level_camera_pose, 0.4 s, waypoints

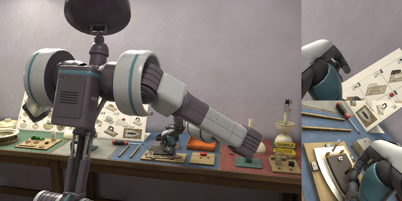R 101 642 1702, 0 100 -1, -47 1 88, 0, tips 25 46 134, 29 70 136, 9 54 90. L -214 335 2043, 9 93 35, -24 36 -90, 39, tips 22 -17 145, 22 -99 147, 9 -54 92. Base. Camera 677, 0 20 98, 100 0 0
R525660675500600499453501588000t500500500i500500500m500500500 L446584761509593535476536410039t500500500i500500500m500500500 B500500500

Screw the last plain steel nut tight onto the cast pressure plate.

R525660675500600499521501598000t505530479i505471478m500500494 L446584760510593535477536410039t500500501i500501500
